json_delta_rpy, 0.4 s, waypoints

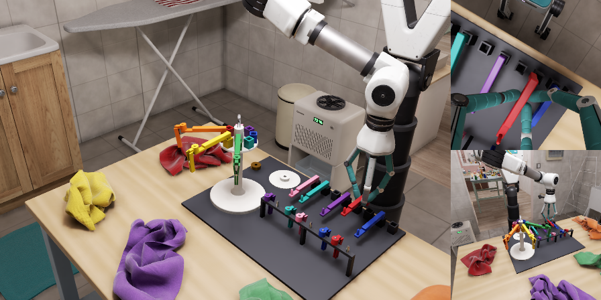R 420 126 81, 2 0 -100, 8 100 0, 11, tips 0 -15 199, 8 6 198, -8 6 198. Base. Camera 1308 514 803, -61 -58 -54, -69 72 0

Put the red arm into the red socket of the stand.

{"arm": {"position": {"x": 4.2, "y": -134.6, "z": 93.2}, "rotation": {"roll": -0.6, "pitch": 0.2, "yaw": -25.0}, "grip": 0.00, "thumb": {"thumb_x": 0.0, "thumb_y": 6.9, "thumb_z": -1.9}, "index": {"index_x": -1.8, "index_y": -4.9, "index_z": -1.2}, "middle": {"middle_x": 2.0, "middle_y": -5.7, "middle_z": -1.8}}, "base": {"forward": -0.2, "left": 0.0, "turn_left": 0.0}}
